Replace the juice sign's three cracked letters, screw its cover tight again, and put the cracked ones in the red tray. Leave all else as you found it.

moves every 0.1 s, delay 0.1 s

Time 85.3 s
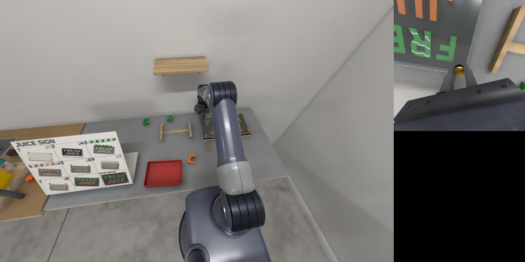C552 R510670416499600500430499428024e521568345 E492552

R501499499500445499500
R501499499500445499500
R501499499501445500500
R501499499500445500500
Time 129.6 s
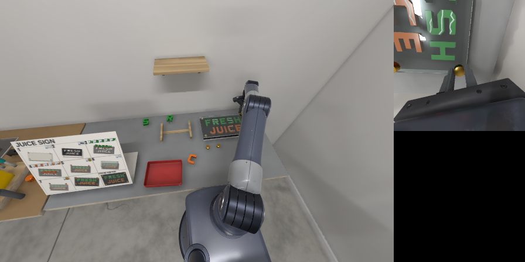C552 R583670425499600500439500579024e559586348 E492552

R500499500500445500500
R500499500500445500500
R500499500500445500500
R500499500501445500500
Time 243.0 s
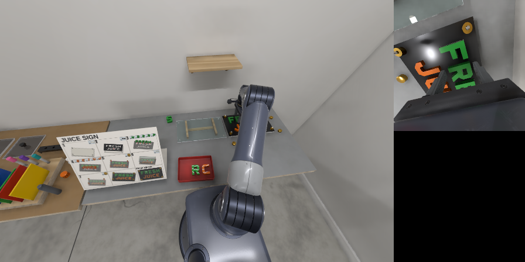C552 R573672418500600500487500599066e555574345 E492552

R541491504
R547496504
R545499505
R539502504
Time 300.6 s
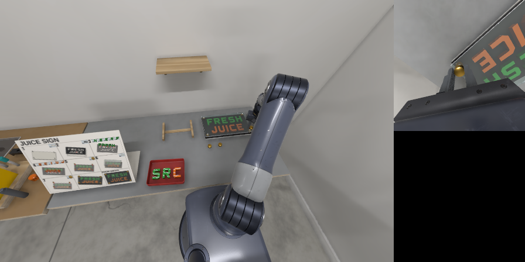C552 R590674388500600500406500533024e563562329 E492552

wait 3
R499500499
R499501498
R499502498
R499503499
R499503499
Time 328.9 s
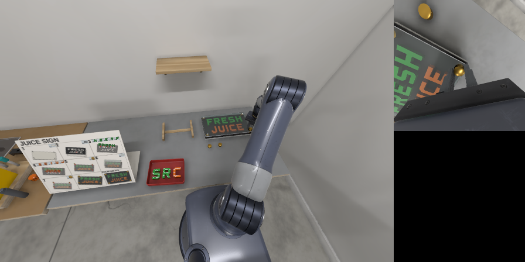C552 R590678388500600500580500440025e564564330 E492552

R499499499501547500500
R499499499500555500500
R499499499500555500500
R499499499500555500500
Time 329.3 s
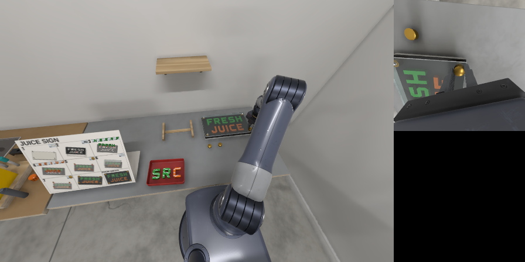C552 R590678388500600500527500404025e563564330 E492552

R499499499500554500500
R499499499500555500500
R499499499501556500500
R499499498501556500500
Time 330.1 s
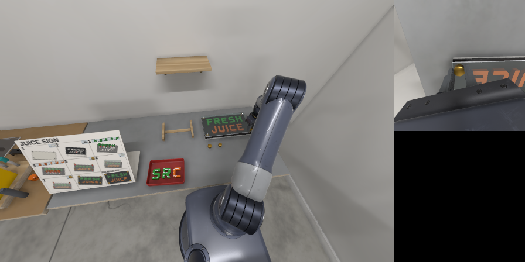C552 R590678388500600500402500482025e563564330 E492552

R499499498500556500500
R499499498500556500500
R499499498500555500500
R499499498501555500500
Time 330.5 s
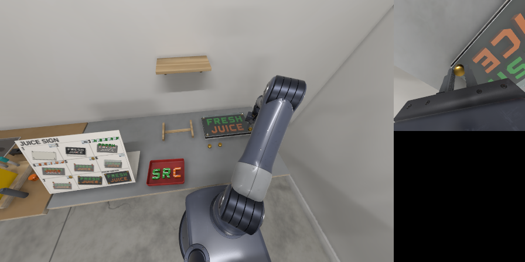C552 R590678388500600500421500562025e563564330 E492552

R498499498501554500500
R498499498500555501500
R498499498500555501500
R498499499501554501500
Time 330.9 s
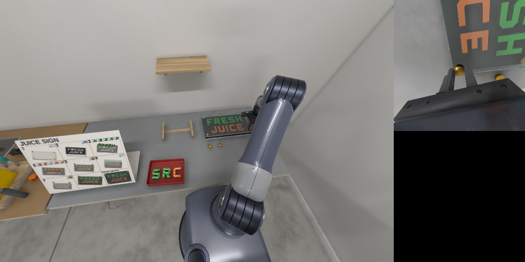C552 R590678388500600500493500600025e563564330 E492552

R498499499501552501500
R498499499501540500500
R498499499501526500500
R498499499501520500500
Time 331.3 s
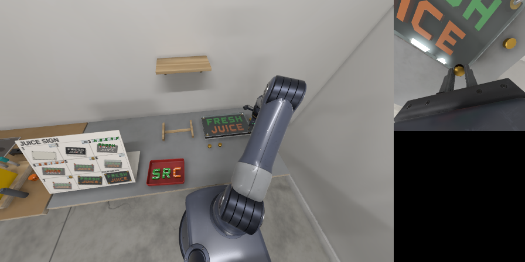C552 R590678388500600500557500582025e563564330 E492552

R499499499500519500500
R499499499500518500500
R499499499501518500500
R498499499501519500500
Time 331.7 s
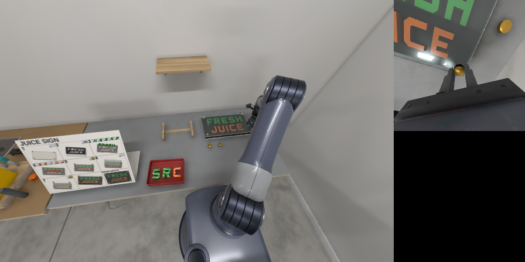C552 R590678388500600500577500563025e564564330 E492552

R498499499500519500500
R499499499500519500500
R499499499500518500500
R499499499501514500500
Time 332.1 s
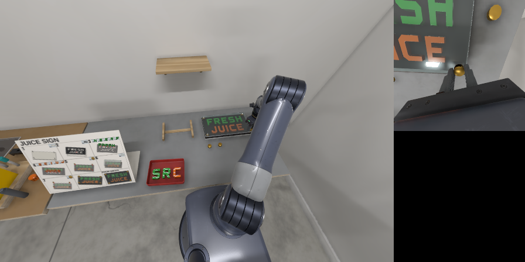C552 R590678388500600500592500539025e563564331 E492552

R499499499500509500500
R499499498500507501500
R499499498500506501500
R499499498500506500500
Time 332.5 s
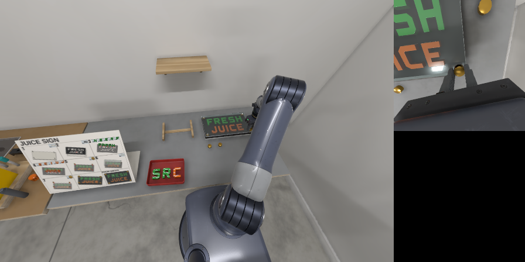C552 R590678388500600500597500526025e564564330 E492552

R499499499500507500500
R499499499500507500500
R499499499500507500500
R500499499500499500500
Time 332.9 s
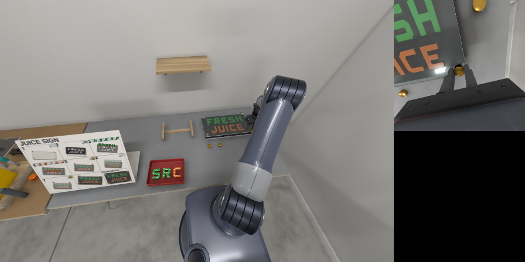C552 R590678388500600500599500517024e564564330 E492552

R500499499500497500500
hold
hold
hold
R500499499500499500518
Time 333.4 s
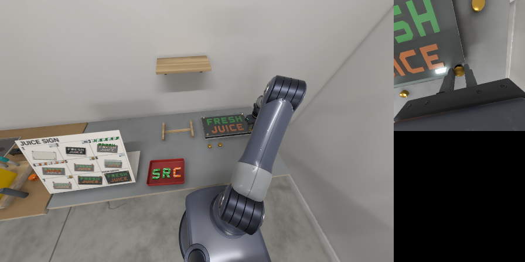C552 R590678388500600500598500518024e564564330 E492552

hold
hold
hold
hold
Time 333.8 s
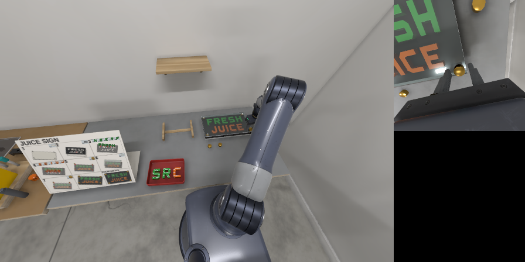C552 R590678388500600500598500519042e564564330 E492552

R499493499500496500500
R500486500500491500500
R505486513500486500500
R512492529500483500500
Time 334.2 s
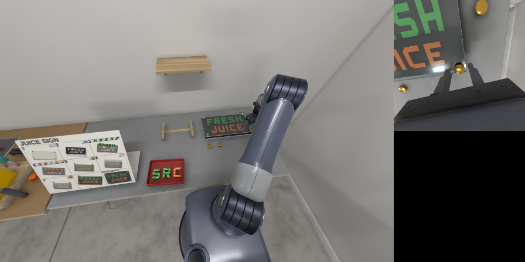C552 R591674391500600500595500531042e563564330 E492552

R516497541500482500500
R518499547500481500500
R517500546500481500500
R516500540501482500500
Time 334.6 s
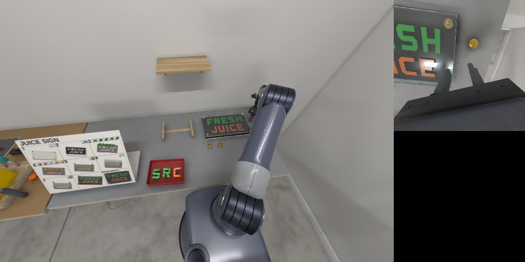C552 R598673410500600499583501556042e567581340 E492552

R512499529501484499500
R508499519501486499500
R504498510501476500500
R502499503500463500500
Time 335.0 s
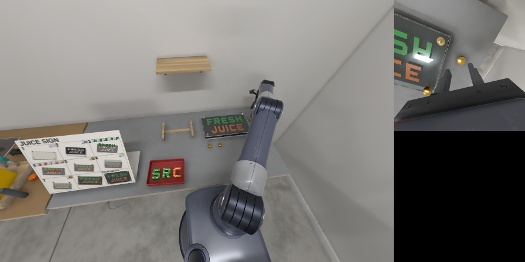C552 R602673419500600500562500578042e569595344 E492552

R500499500500456500500
R499500499500453500500
R500499499500453500500
R500499499500453500500
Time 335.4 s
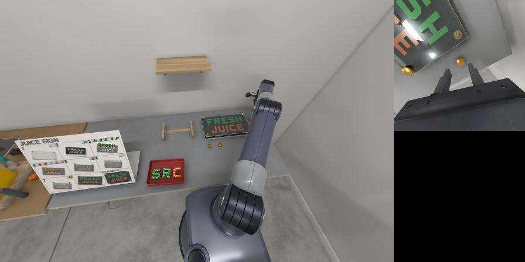C552 R602673420500600500498500600042e569595344 E492552

R500499499500454500500
R500499499500454500500
R500499499500453500500
R499499499500453500500
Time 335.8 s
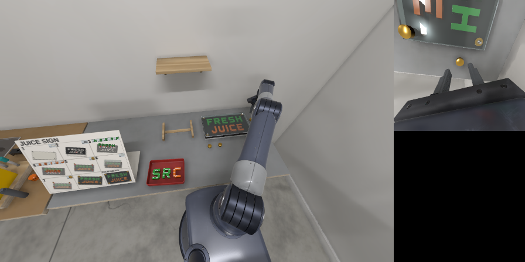C552 R602673420500600500433500575042e569595344 E492552

R499499499500453500500
R499499499500455500500
R500505499500469500500
R500512499
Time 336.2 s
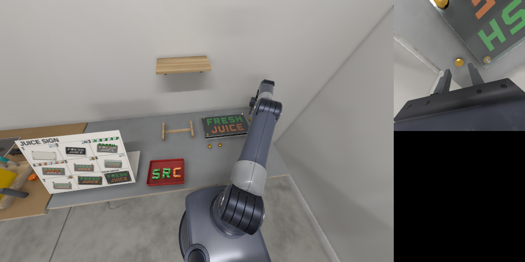C552 R602674420500600500403500522042e569596344 E492552

R500515499500498500500
R500513499
R500509498
hold
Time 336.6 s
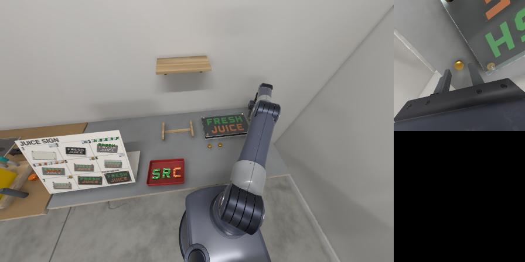C552 R602680420500600500402500520042e569599345 E492552

R499499499
hold
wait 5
R501504500
R501509500
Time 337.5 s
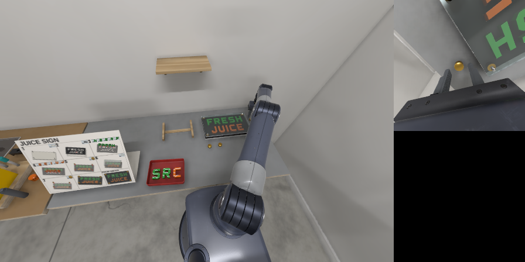C552 R602681420500600500402500521042e569600345 E492552

R501512500
R501512500
R500511500
R500508499
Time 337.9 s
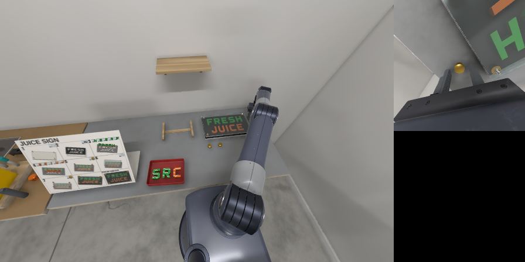C552 R603686420500600500402500521042e570604346 E492552

R499504499
R500501499
hold
R500499499500500499476
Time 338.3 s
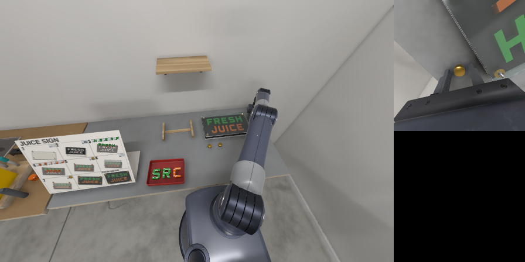C552 R603688420500600500402500521042e570605346 E492552

hold
hold
hold
hold
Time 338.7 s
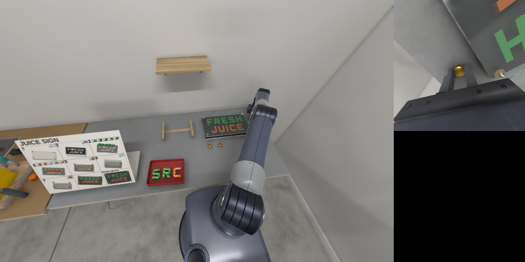C552 R603688420501600500402501521025e570605346 E492552

hold
hold
R500499499501500500490
hold
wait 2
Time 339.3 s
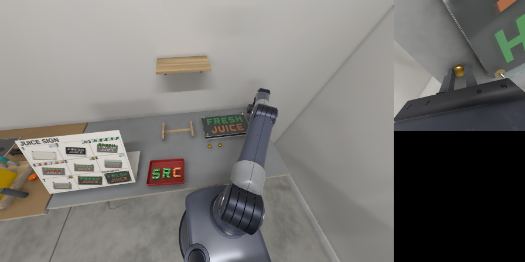C552 R603688420501600501402500521025e570604346 E492552

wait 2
R499492499
R499483499
R499471500
R497465500
R484467505
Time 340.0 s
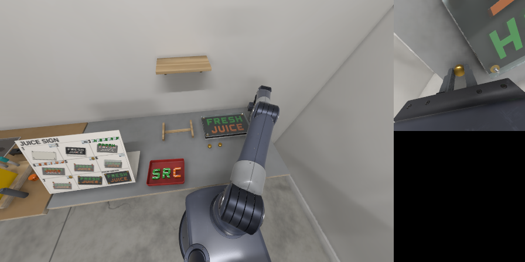C552 R603679420501600501402501521025e569597345 E492552

R470476510
R466487513
R469496511
R477501508500500501500
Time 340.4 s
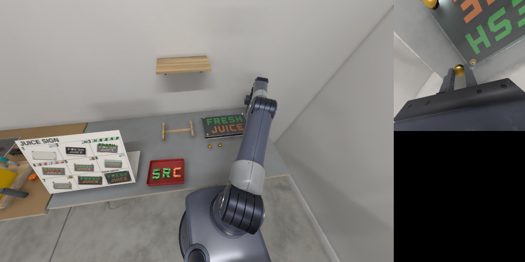C552 R591671425501600500402501521025e562595347 E492552

R486502504
R493505501
R496507500
R499505500
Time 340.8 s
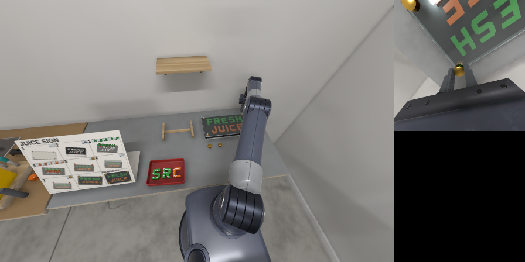C552 R585673427500600500402500521025e560596348 E492552

hold
hold
hold
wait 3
R499500498
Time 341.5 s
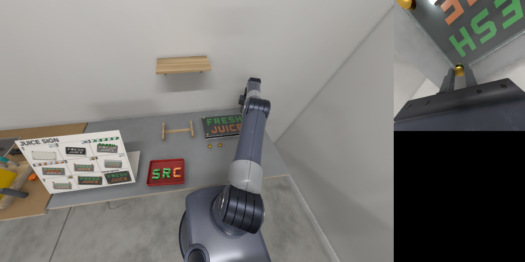C552 R585674427500600500402500521025e560597348 E492552

hold
R499501498
R500502498
R500503499
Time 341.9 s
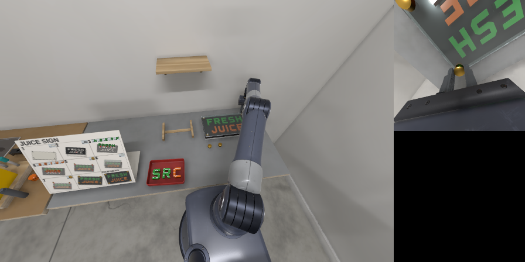C552 R585675427500600500402500521025e560596348 E492552

R500503499
R499503499
R500502499
R500503499
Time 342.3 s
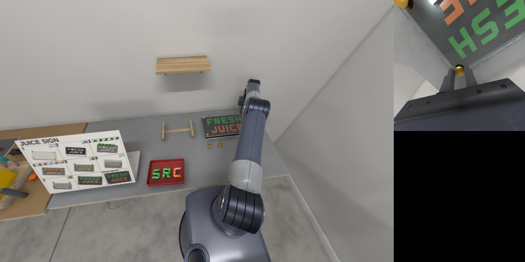C552 R585677427500600500402500521025e560597348 E492552

R499503499
R500499499
hold
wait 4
R499499499500521500500
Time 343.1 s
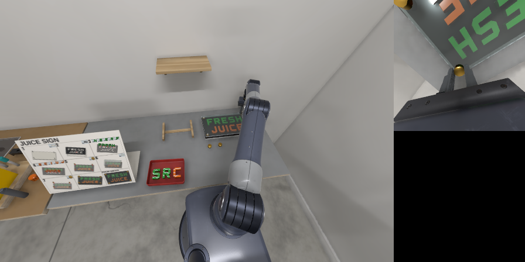C552 R585677427500600500402500521025e560597348 E492552

R499499499500542500500
R499499499501549500500
R499499499501549500500
R499499499500550501500
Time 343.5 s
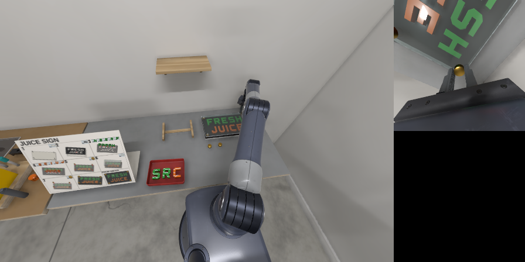C552 R585677427501600500430500572025e560597348 E492552

R499499499500550501500
R500499499501550500500
R500499499501550500500
R499499499501550500500
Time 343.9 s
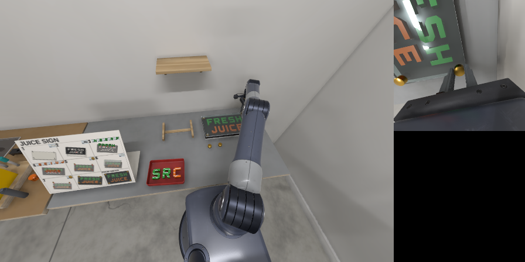C552 R585677427501600500499500600025e560598349 E492552

R499499499501550500500
R499499499501550500500
R499499499501550500500
R500499499501550500500
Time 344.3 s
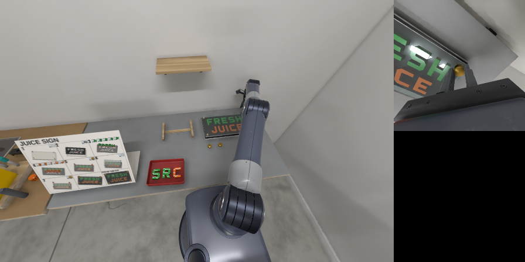C552 R585677427500600499568500573025e560598348 E492552

R500499499501550500500
R499499499501551500500
R499499499501546500514
R499499499500528500507
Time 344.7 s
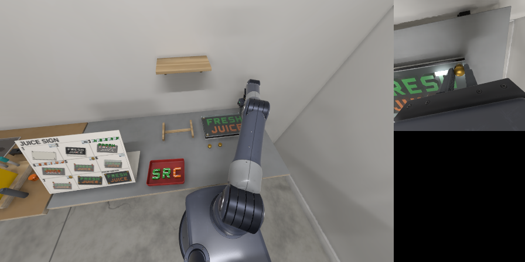C552 R585677427500600500600500506026e560598348 E492552

R500499499500506499500
R500499499500479499500
R500499499500456500500
R500499499500446500500
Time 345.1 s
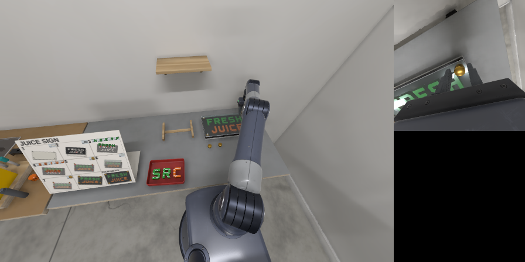C552 R585677427500600500599500513039e560598349 E492552

R500499499500445500500
R500499499500444500500
R500499499500445500500
R500499499500445500500
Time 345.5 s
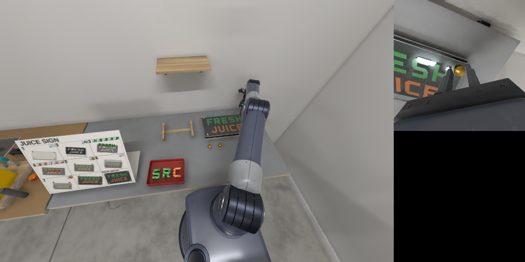C552 R585677427500600500556500583032e560598348 E492552

R500499499500445500500
R500499499499444500500
R500499499499445500500
R499500499500445500500
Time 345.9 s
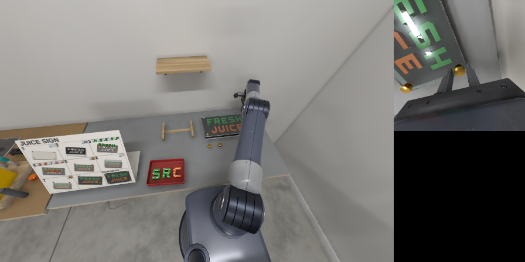C552 R585677427500600500476500597032e560598349 E492552

R499499498500446500500
R500499499500445500500
R500499499500444500500
R500499499500445500500
